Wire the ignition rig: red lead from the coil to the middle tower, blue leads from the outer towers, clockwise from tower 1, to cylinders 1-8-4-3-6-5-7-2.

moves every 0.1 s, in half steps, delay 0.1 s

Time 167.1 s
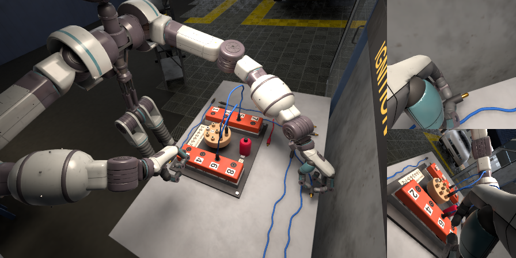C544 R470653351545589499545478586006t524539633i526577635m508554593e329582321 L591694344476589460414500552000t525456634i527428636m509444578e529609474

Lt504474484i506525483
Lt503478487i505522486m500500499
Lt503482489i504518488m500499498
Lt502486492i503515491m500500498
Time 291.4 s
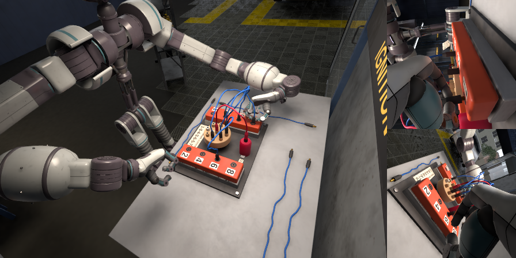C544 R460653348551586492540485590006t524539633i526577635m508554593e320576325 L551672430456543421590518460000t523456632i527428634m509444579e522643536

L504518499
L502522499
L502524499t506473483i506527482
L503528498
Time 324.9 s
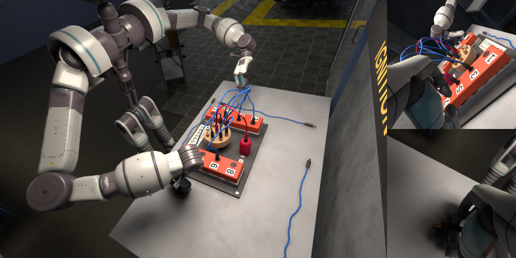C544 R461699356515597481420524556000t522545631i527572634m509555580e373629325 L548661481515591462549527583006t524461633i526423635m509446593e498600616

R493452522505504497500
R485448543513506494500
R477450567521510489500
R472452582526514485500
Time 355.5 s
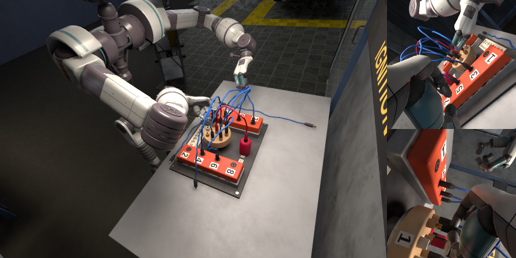C544 R504662429549531419586497551000t524544633i527572636m509556578e464600356 L548661480515591462549527583006t524461633i526423635m509446593e498600616

Rt506524486i505478486e454560477
Rt506527484i506475484e454558480
Rt506529481i506473481m500500501e451558484
Re450560485
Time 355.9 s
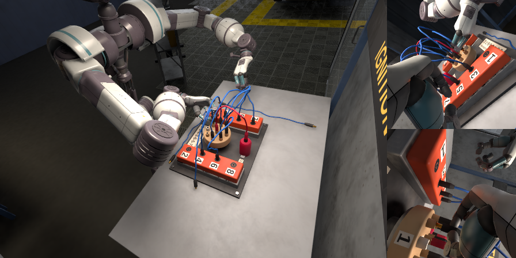C544 R504662429549531419586497551000t524544633i527572636m509557577e455612351 L548661480515591462549527583006t524461633i526423635m509446593e498599616

Re450560489
R500500500t507527483i506474483e450560492
R500498500501498497500t507529481i506473481e449558495
Re448556498
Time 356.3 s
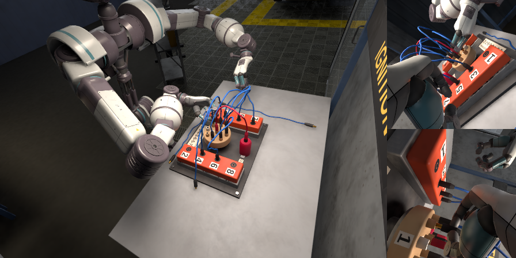C544 R504663429549531419586497551000t524544633i527572636m509556578e444625349 L548661481515591462549527583006t524461633i526423635m509446593e498600616

Re449558502
Re447556506
Re434568509
R498504501500500500500t506528482i506474482e435570514
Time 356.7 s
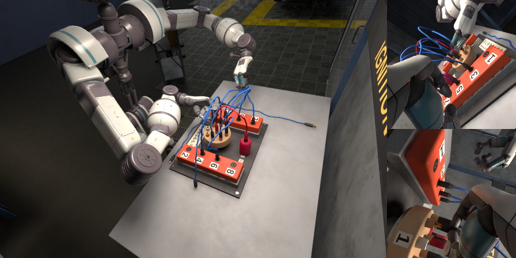C544 R504662429550531419586496552000t525544633i527572636m509556578e435635348 L548660481516591462549526583006t524461633i526423635m509446593e498599616

Rt506529481i506473481e447554513
Re446554516
Re445552519
Re445552522
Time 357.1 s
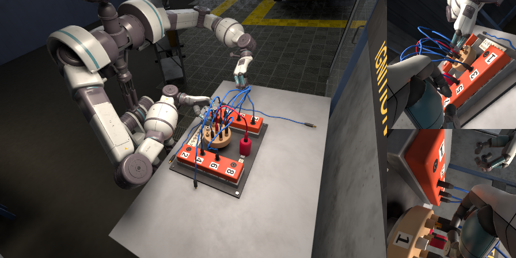C544 R504662429550531419586496551000t525544633i527572636m509556578e422648351 L548661481515591462549527583006t524461633i526423635m509446593e498600616

Re446550523
Re445548526
R502500499e446546530
Re445546533
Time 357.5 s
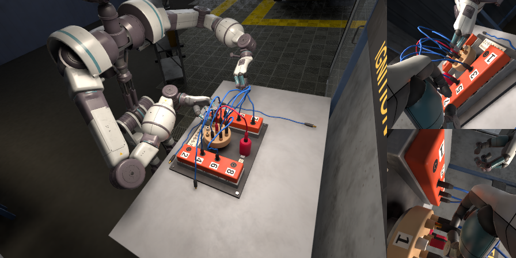C544 R504662429550531419586496551000t525544633i527572636m509556578e411659356 L548661481515591462549527583006t524461633i526423635m509446593e498600616

Re446546535
Re447544539
Re448542541
Re447540544
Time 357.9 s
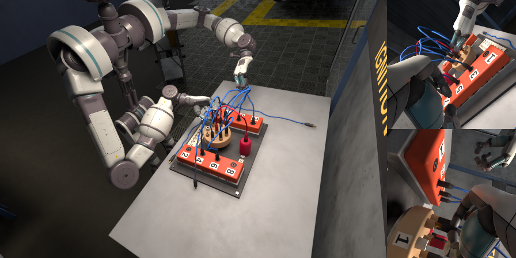C544 R504662429550531419586496552000t525544633i527572636m509556578e400669364 L548661481515591462549527583006t524461633i526423635m509446593e498600616

R499502498t506528482i506474482e451536542
R499504498501500497500e466520525
R497508499502500496500
R497510499501500494500
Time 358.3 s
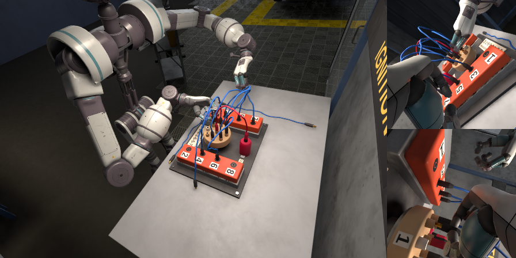C544 R504663429550531419586496552000t525544633i527572636m509556578e391676371 L548661481515591462549527583006t524461633i526423635m509446593e498600616

R498514497502500496500t507529481i507473481
R499518498502500496500
R497520499
R497524499500500500500t505529482i507472480
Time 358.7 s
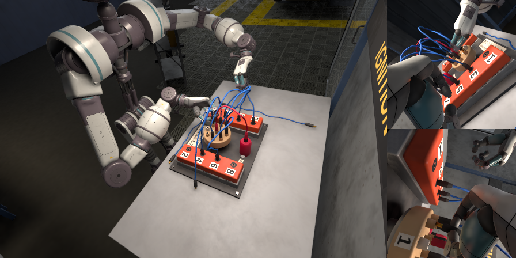C544 R503663428551531420585491551000t524544633i527572636m509556578e388675371 L548661481515591462549527583006t524461633i526423635m509446593e498600615

R499528498
R501532497
R501532497
R499532498
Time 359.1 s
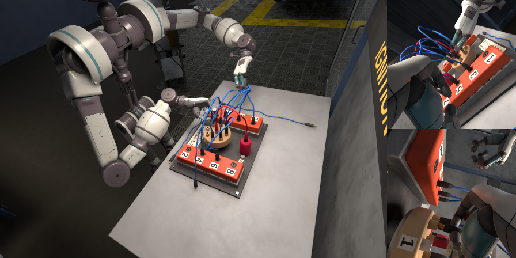C544 R503664428552531420585489551000t520545632i527573636m509556578e387676371 L548661481515591462549527583006t524461633i526423635m509446593e498600615

R499534498
hold
hold
hold
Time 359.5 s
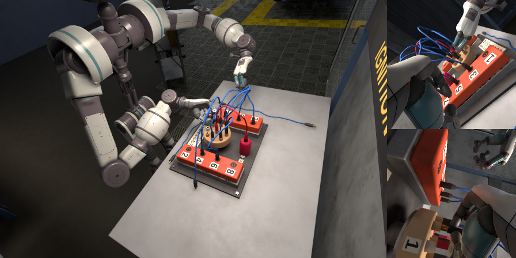C544 R503666429552531420585489551000t518546632i527573636m509556578e386676371 L548661481515591462549527583006t524461633i526423635m509446593e498600615

hold
R498520497496500505500
R501520497494500509500
R501520497494498509500
R501522497494498509500
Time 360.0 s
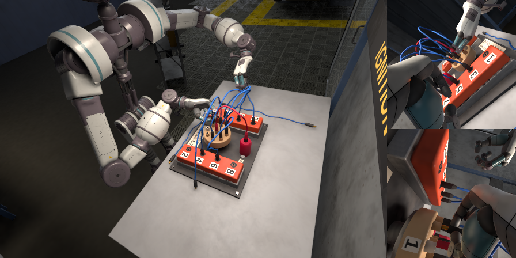C544 R503666429551531420586492551000t518546632i527573636m509556578e387676372 L548661481515591462549527583006t524461633i526423635m509446593e498600616

R499526496
R499528496
hold
hold
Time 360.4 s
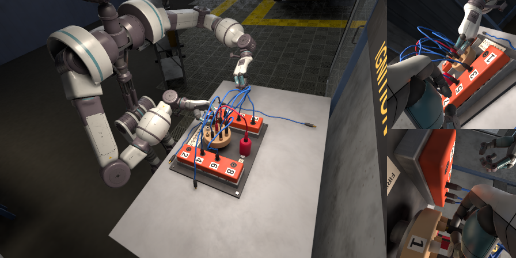C544 R503668428551531420585495552000t519545632i527573636m509556578e387676371 L548661481515591462549527583006t524461633i526423635m509446593e498600615

hold
hold
R501508497
R499504498
hold
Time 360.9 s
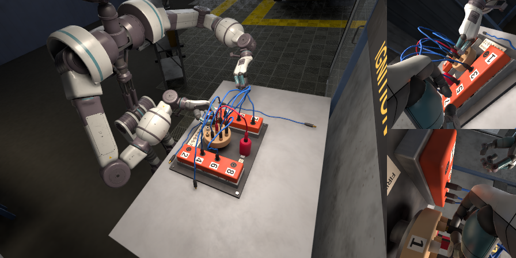C544 R503668428551531419585495552000t519545632i527573636m509556578e387676371 L548660481515591462549527583006t524461633i526423635m509446593e498599616

hold
hold
R500500500500500500500
hold
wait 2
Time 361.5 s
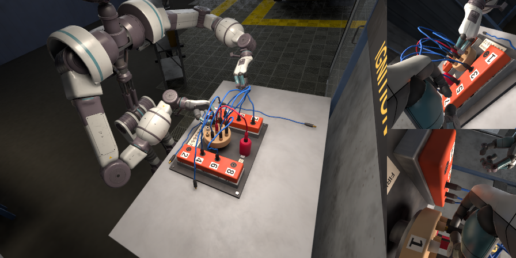C544 R503668428551531419585495552000t520545632i527572636m509556578e387676371 L548660481515591462549527583006t524461633i526423635m509446593e498599616

Rt508524486i506475483
Rt503511495i502488494
Rt500499500i500499500
Ri500501500
hold
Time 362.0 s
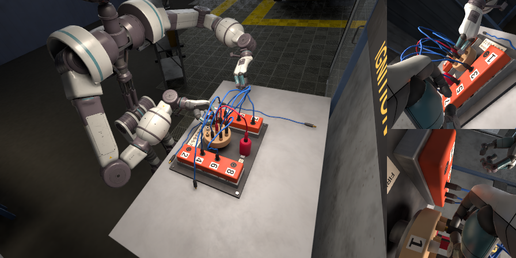C544 R503668428551531419585495552000t519544632i527573636m509556578e387676371 L548660481515591462549527583006t524461633i526423635m509446593e498599616

Rt501500500i500501500
Rt501498500i500502500
Rt502495500i500505499m500499503
Rt503494500m500499507
Rt504496501m499500507
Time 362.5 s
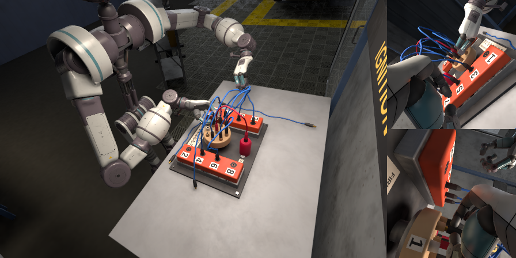C544 R503668428551531419585495552004t520542632i527576636m509556579e387676371 L548661481515591462549526583006t524461633i526423635m509446593e498599616

Rt503499501i500500499m499500507
Rt502501501i500499500m499500507
Rm500499506
Rm500499504
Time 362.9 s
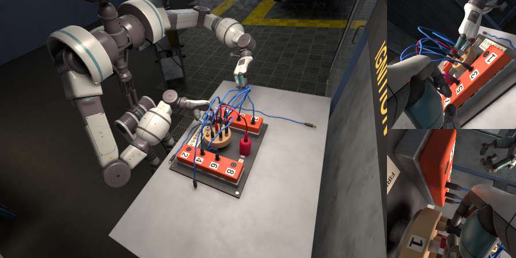C544 R503668428551531419585495552008t524538633i527579635m508555588e387676371 L548661481515591462549526583006t524461633i526423635m509446593e498600616

Ri500499500
Rm500500501
Rm500500501
hold
R499500503
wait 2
